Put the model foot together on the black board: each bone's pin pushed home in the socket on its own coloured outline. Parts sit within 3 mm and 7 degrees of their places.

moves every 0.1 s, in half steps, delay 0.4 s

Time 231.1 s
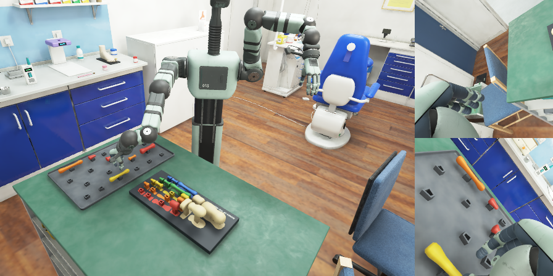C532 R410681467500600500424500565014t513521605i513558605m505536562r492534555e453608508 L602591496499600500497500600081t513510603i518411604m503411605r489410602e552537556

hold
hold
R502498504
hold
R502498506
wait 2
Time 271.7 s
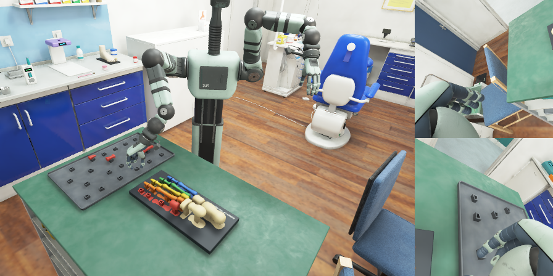C532 R428675466504599490401503488016t513519605i513559605m506536563r492534555e443576515 L603591496499600500497500600081t513510603i518411604m503411605r489410602e552537556

R439500553504538500500
R441498552504538500500
R440498555504536500500
R442498554504536498500
R442500554506536498500
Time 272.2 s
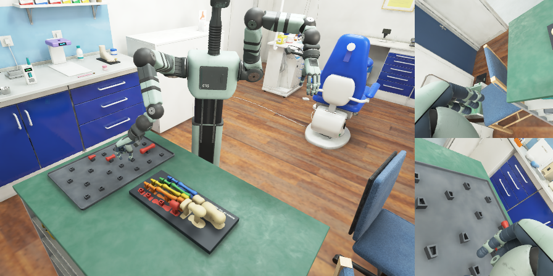C532 R412675479500600494402501522016t513519605i513559605m506536563r492534555e434576518 L602591496499600500497500600081t513510603i518411604m503411605r489410602e552537556

R444508549506536498500
R451516544504532500500
R471526529502522499500
R488532513502510499500
R500522504
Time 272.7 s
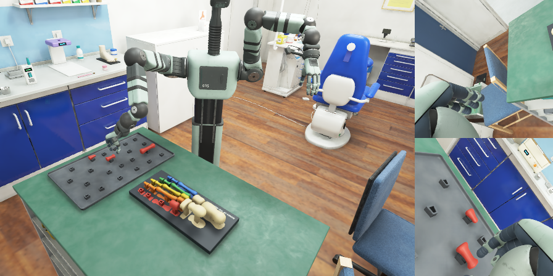C532 R396676493500600498415501553016t513519605i513559605m506536563r492534555e424578521 L602591496499600500497500600081t513510603i518411604m503411605r489410602e552537556

hold
R503498501498500501500
hold
R502500504
R502510504
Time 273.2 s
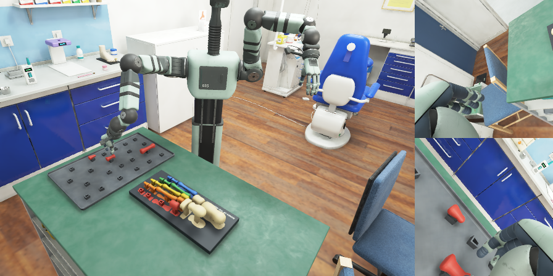C532 R391682498500600500424500565016t513519605i513559605m506536563r492534555e422584521 L602591496499600500497500600081t513510603i518411604m503411605r489410602e552537556

R502522504500502500500
R501528502
R501528502
R501524502
R502518504
